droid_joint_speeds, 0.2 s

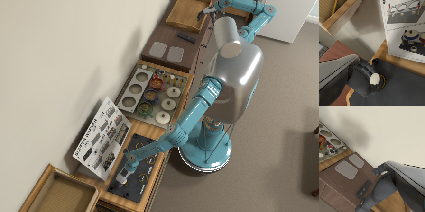R joints 83 109 -65 126 95 -61 9, 360 -443 338, 0 0 -100, 99 17 0, 96, tips 15 -12 123, 21 106 124, 4 106 125. L joints 37 87 -80 65 55 -33 96, 280 769 42, -1 0 -100, -16 -99 0, 31, tips 16 -22 124, 24 -68 125, 6 -67 125. Torso joints 325. Base. Camera -125 1131 1579, 26 -50 -82, -86 -50 3

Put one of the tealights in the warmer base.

[0.00, 0.00, 0.00, 0.00, 0.00, 0.00, 0.00, 0.00, 0.000, 0.000, 0.000, 0.000, 0.000, 0.000, 0.000, 0.000, 0.000, -0.02, -0.06, -0.01, -0.07, -0.01, 0.04, 0.01, 0.83, 0.000, 0.000, 0.000, 0.000, 0.000, 0.000, 0.000, 0.000, 0.000, 0.000, 0.000, 0.000, 0.00]
